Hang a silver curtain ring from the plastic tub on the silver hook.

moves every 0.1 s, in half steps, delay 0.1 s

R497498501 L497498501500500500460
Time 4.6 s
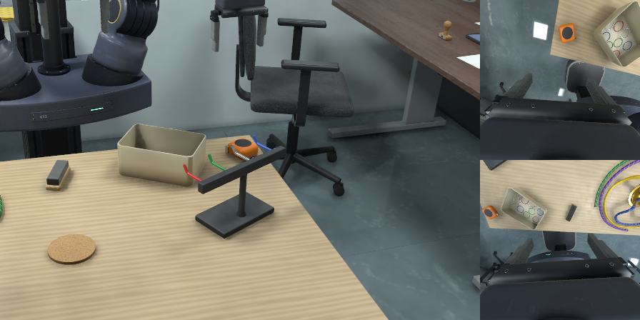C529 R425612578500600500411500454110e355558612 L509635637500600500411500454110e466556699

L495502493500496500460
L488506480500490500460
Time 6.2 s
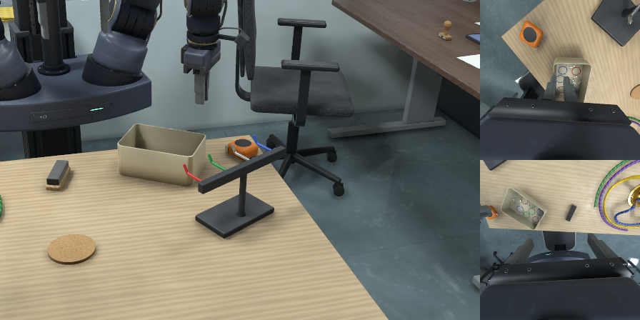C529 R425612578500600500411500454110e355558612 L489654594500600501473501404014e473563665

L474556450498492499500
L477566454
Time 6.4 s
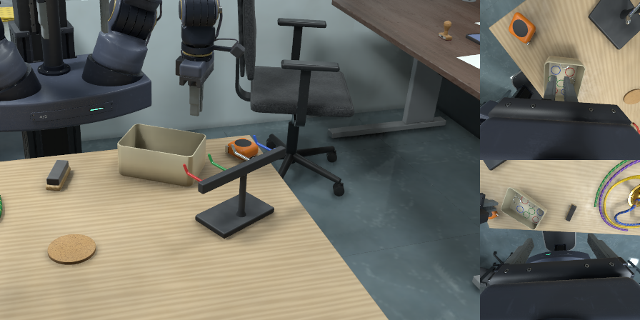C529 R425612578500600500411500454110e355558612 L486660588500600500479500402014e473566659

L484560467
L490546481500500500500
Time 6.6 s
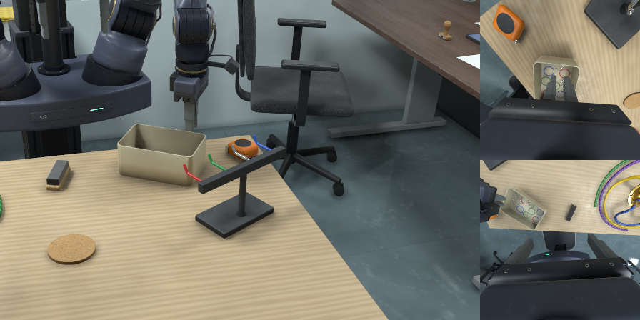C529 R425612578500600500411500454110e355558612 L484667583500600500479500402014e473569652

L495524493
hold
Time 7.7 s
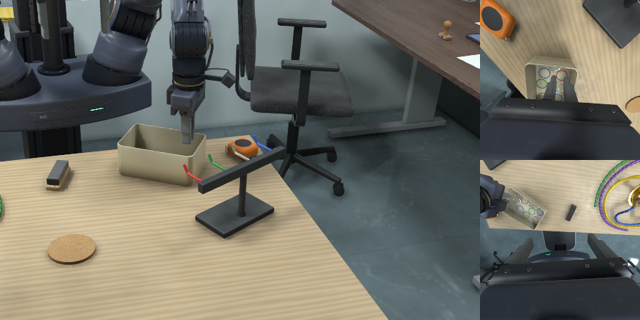C529 R425612578500600500411500454110e355558612 L483672582500600500479500402014e473572648

L500514500
L502530501
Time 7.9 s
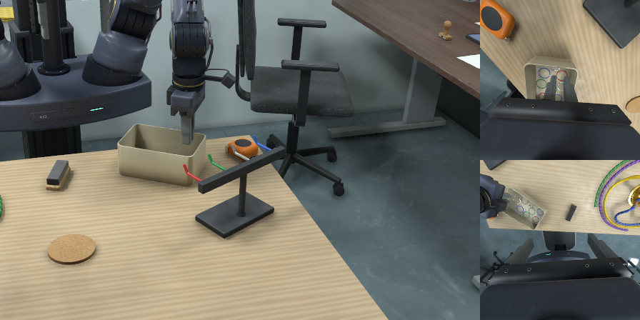C529 R425612578500600500411500454110e355558612 L483673582500600500479500402014e473572648

L502550501
L500564500
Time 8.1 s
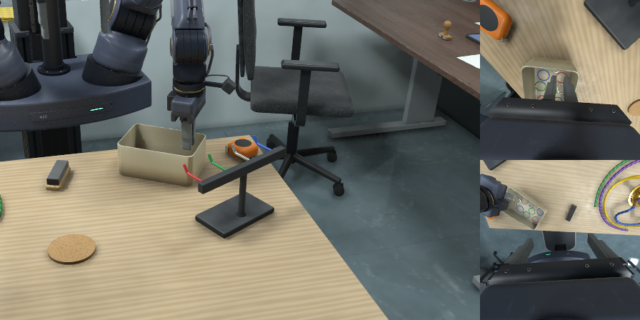C529 R425612578500600500411500454110e355558612 L483677581500600500479500402014e474574646

L499566502
L499562502498500499500
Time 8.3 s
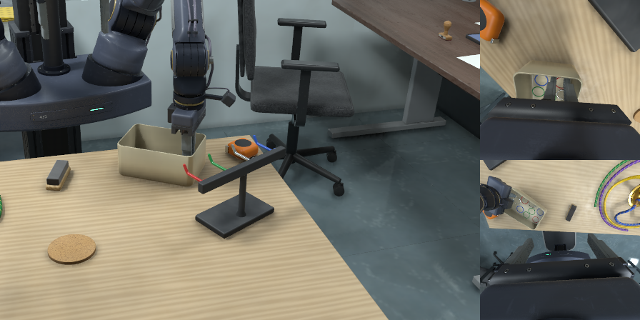C529 R425612578500600500411500454110e355558612 L484684581500600501479501402014e474577643

L499550502
L499532502
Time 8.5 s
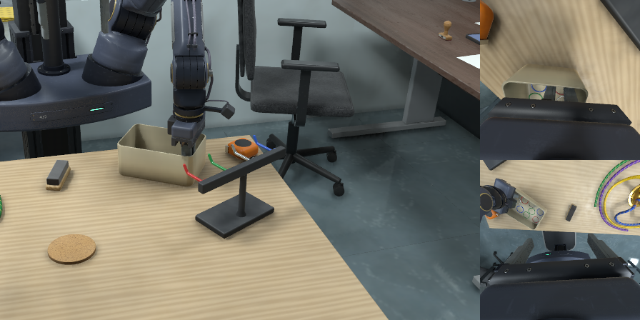C529 R425612578500600500411500454110e355558612 L484691581500600500479500402014e475580640

L499520502
L499512502
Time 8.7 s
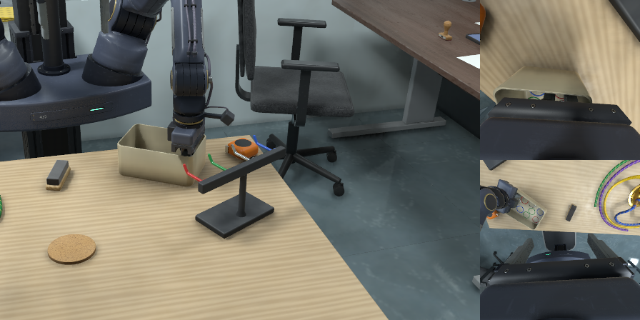C529 R425612578500600500411500454110e355558612 L484695581500600500479500402014e475582639

hold
hold
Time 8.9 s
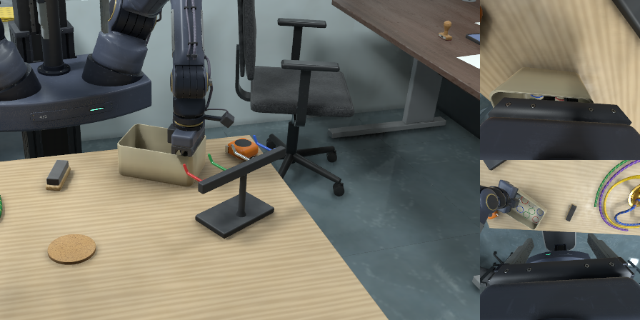C529 R425612578500600500411500454110e355558612 L484695581500600500479500402014e476582638

hold
L499500502500500500486
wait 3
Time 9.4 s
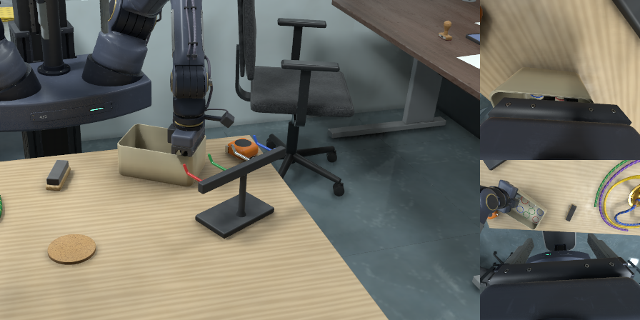C529 R425612578500600500411500454110e355558612 L484695581500600500479500402014e476582638

hold
hold
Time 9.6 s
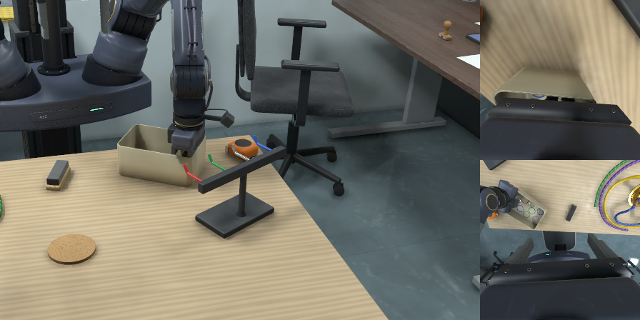C529 R425612578500600500411500454110e355558612 L484695581500600500479500402006e476582638

L498498499
L498480499
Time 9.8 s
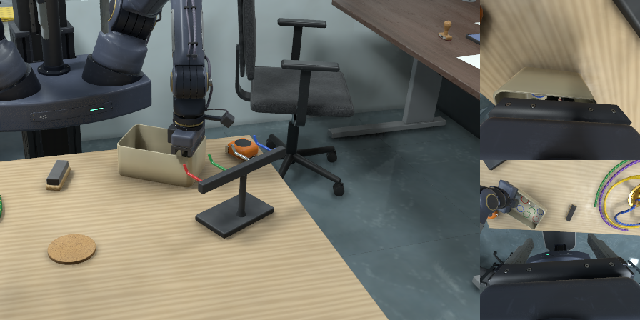C529 R425612578500600500411500454110e355558612 L484695582500600500479500402005e476582638

L499458502
L498430504e501470532
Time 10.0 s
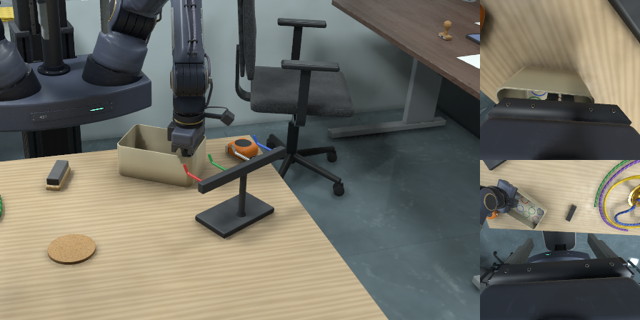C529 R425612578500600500411500454110e355558612 L484693581500600500479500402005e475582638

L499410502
L500398500
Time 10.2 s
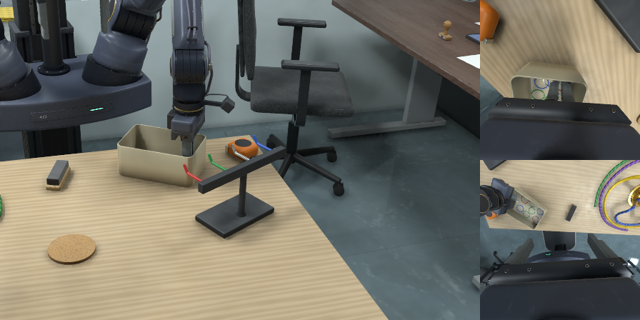C529 R425612578500600500411500454110e355558612 L484684581500600500479500402005e475578642

L499396497500500500500
L505418491497504492500
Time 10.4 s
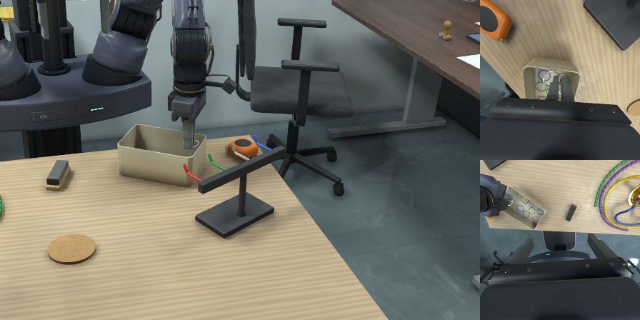C529 R425612578500600500411500454110e355558612 L484673581500600499479499402005e474574647

L513442484495508484500
L517460482492512476500
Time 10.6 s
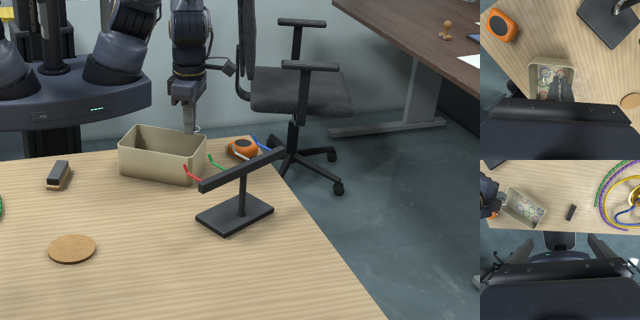C529 R425612578500600500411500454110e355558612 L485665580504600498477499403005e472570650

L517470480491516470500
L517478480490516468500
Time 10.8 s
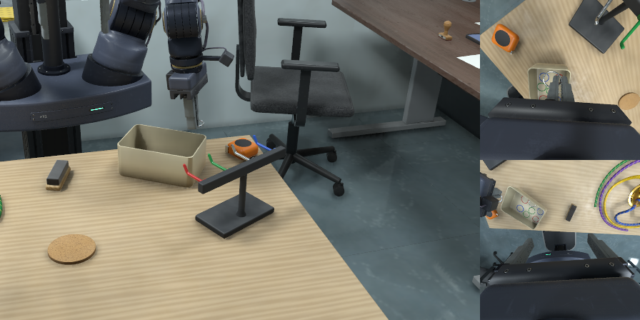C529 R425612578500600500411500454110e355558612 L487661578514599495472499404005e470568651

L517480477490516468500
L517480477490516468500
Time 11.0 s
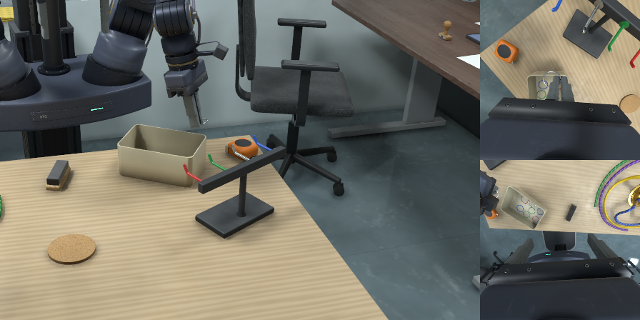C529 R425612578500600500411500454110e355558612 L489659575525596490466499406005e467567651

L519480476490516468500
L518480474490516468500
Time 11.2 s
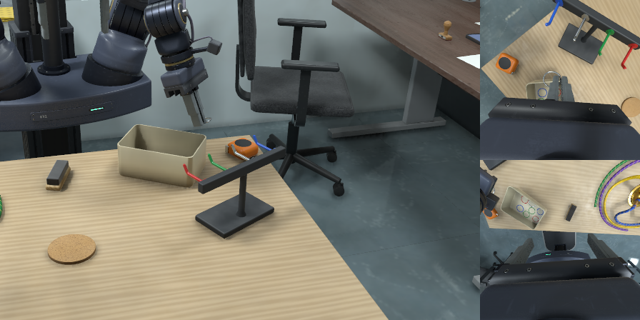C529 R425612578500600500411500454110e355558612 L491657572536592484460500408005e464566651

L518480474490518468500
L517482477490518468500
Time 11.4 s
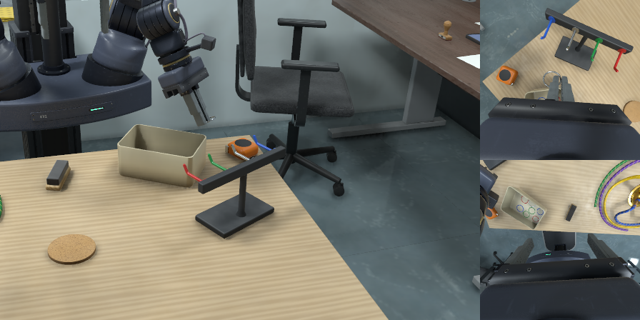C529 R425612578500600500411500454110e355558612 L493655569545586479455502411005e460565650

L516482479489516469500
L512486481489516469500
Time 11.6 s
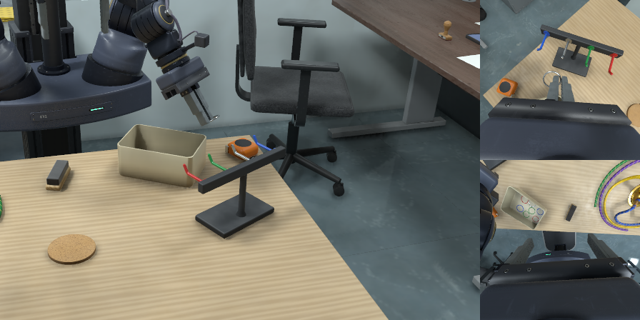C529 R425612578500600500411500454110e355558612 L495653567554580472449504414005e457564649

L511488483491516470500
L513490480492512476500
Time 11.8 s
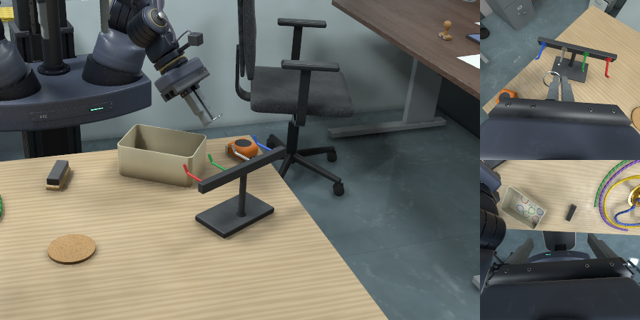C529 R425612578500600500411500454110e355558612 L497651564561572466444507417005e454564649

L516496479494508481500
L518508478
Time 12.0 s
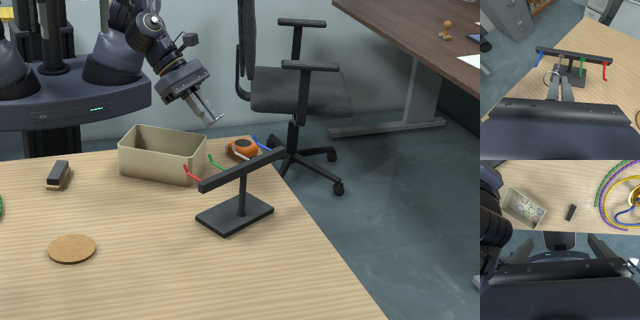C529 R425612578500600500411500454110e355558612 L498651562565566461442510419005e450564647

L517514480499502497500
L510510489
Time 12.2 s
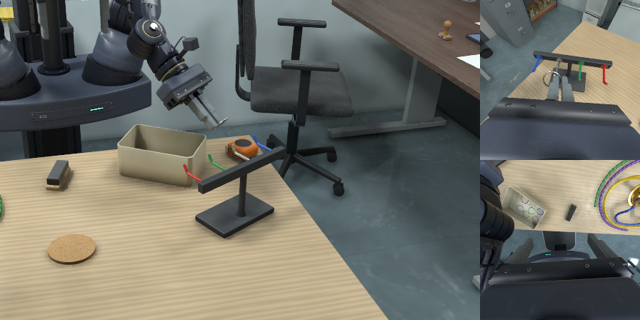C529 R425612578500600500411500454110e355558612 L500652559566563460441511420005e449566644

hold
hold
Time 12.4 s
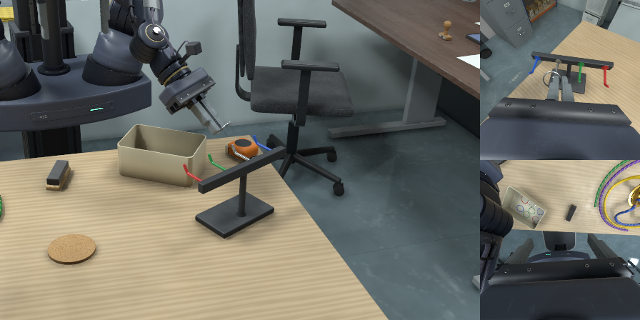C529 R425612578500600500411500454110e355558612 L501653558566564460441511420005e450567642

hold
hold
L505512496
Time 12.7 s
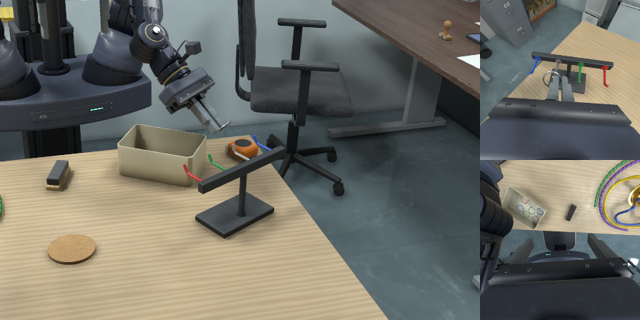C529 R425612578500600500411500454110e355558612 L501653558566564460441511420005e450567642

L510526489
L514532487
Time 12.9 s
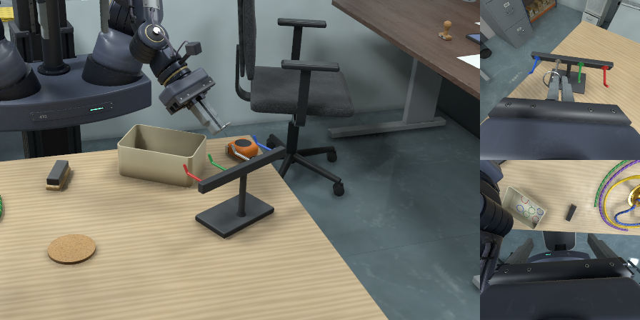C529 R425612578500600500411500454110e355558612 L501654558566564460441511420005e450568641

L513532489
L513528489
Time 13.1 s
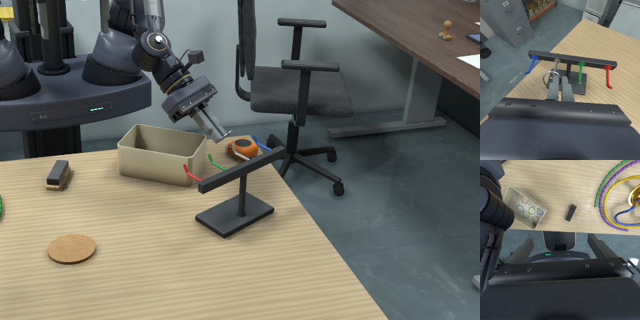C529 R425612578500600500411500454110e355558612 L503658556566564460441511420005e450570638

L512522490e510520481
L512520490e511518483
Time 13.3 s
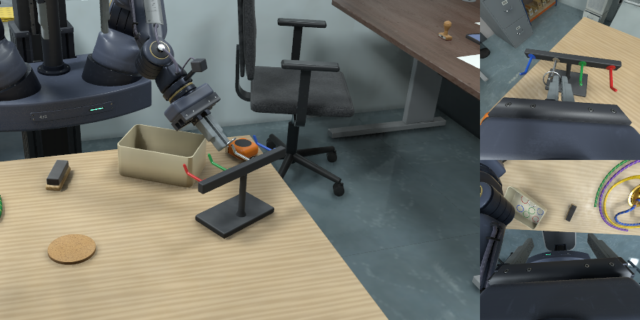C529 R425612578500600500411500454110e355558612 L505661555566564460441511420005e450573636

L512518490e509520482
L511512488
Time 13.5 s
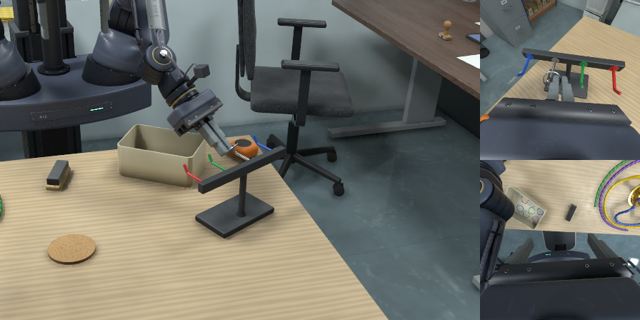C529 R425612578500600500411500454110e355558612 L506664553566564460441511420005e451575634

L514506487
L511508492
